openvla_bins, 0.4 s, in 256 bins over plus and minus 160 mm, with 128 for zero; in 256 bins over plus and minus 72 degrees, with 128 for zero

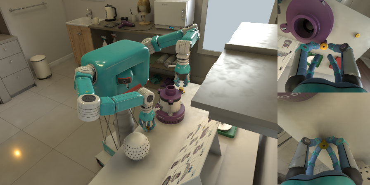R 48 195 1089, 7 84 54, -36 53 -77, 20, tips 0 -16 123, 16 0 123, 0 17 123, -17 0 122. L 243 -52 1109, 7 84 54, -55 -42 72, 34, tips 0 24 123, 24 0 123, 0 -23 123, -24 0 123. Base. Camera 783, -6 -83 -55

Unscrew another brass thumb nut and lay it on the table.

128 133 131 128 128 128 9 128 128 128 128 128 128 128 128 128 128 128 128 128 128 128 128 128 128 68 128 128 128 128 128 128 128 128 128 128 128 128 128 128 128
